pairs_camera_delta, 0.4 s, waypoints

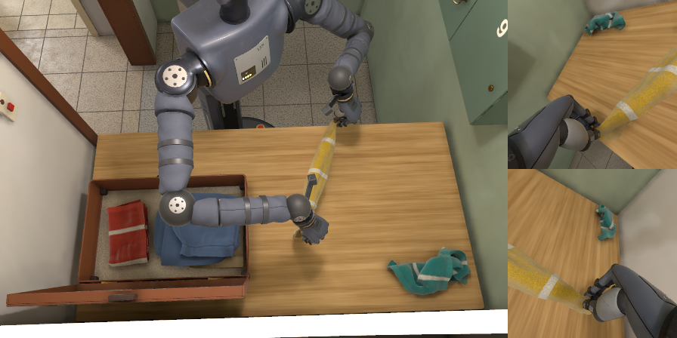R 168 182 1239, -24 25 94, 90 43 12, 0, tips 17 35 125, 22 51 126, 6 48 125, -13 47 121, -27 49 109. L 295 -164 1367, -22 21 95, -84 -53 -8, 0, tips 15 -39 124, 22 -53 126, 3 -50 127, -12 -47 122, -28 -49 109. Base. Camera 1402, -2 -35 -94

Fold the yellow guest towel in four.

R: position x=+0 y=+0 z=+0 rotation rx=+0.0 ry=-0.1 rz=+0.0 thumb thumb_x=+4 thumb_y=+45 thumb_z=-27 index index_x=-4 index_y=-27 index_z=-14 middle middle_x=-1 middle_y=-12 middle_z=-7 little little_x=+0 little_y=+0 little_z=+0 | L: position x=+0 y=+0 z=+0 rotation rx=+0.0 ry=+0.0 rz=+0.0 thumb thumb_x=+6 thumb_y=-42 thumb_z=-26 index index_x=-4 index_y=+28 index_z=-14 middle middle_x=+2 middle_y=+15 middle_z=-9 ring ring_x=+0 ring_y=+0 ring_z=+0 little little_x=+0 little_y=+0 little_z=+0 | base forward=+0 left=+0 turn_left=+0.0
